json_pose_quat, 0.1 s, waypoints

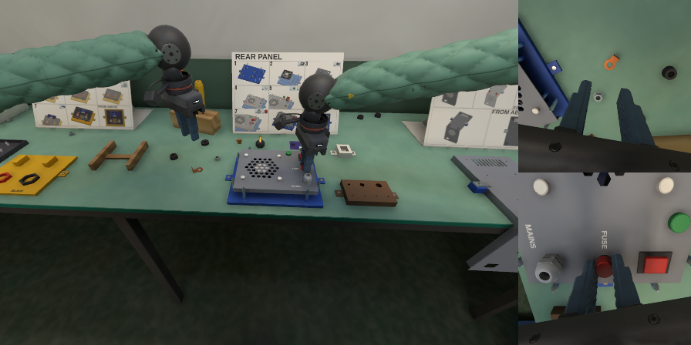R 641 -104 65, 0 0 -100, 98 22 0, 18. L 660 225 148, 0 0 -100, 57 82 0, 30. Base. Head 3 41. Camera 146 6 469, 75 4 -66, 5 -100 0
{"right": {"position": [0.641, -0.104, 0.065], "rotation": [0.000, -0.625, -0.781, 0.000], "gripper": 0.018}, "left": {"position": [0.660, 0.225, 0.148], "rotation": [0.001, 0.298, 0.955, 0.000], "gripper": 0.030}, "base": [0.000, 0.000, 0.000], "head": [0.052, 0.716]}

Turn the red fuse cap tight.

{"right": {"rotation": [0.000, -0.626, -0.779, 0.000], "gripper": 0.028}, "head": [0.054, 0.716]}
